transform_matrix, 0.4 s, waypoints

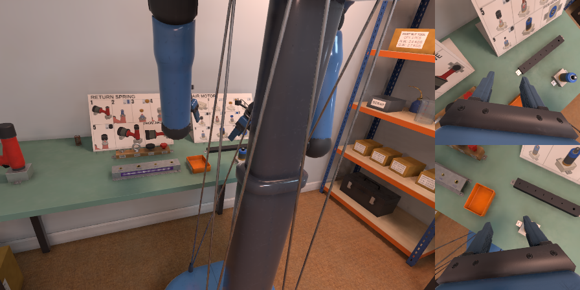R 384 -127 171, 38 31 -87, 64 -76 0, 66. L 565 42 201, 35 -36 -87, -71 -71 0, 56. Base. Camera -538 319 603, 84 -33 -43, -33 -94 8
right matrix: 0.665 0.645 0.378 0.384 0.564 -0.764 0.313 -0.127 0.490 0.005 -0.872 0.171; gripper: 0.066
left matrix: 0.612 -0.709 0.351 0.565 -0.613 -0.705 -0.356 0.042 0.500 0.003 -0.866 0.201; gripper: 0.056
base: 0.000 0.000 0.000

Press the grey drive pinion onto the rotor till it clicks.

right matrix: 0.617 0.703 0.355 0.377 0.609 -0.712 0.350 -0.111 0.499 0.000 -0.867 0.181
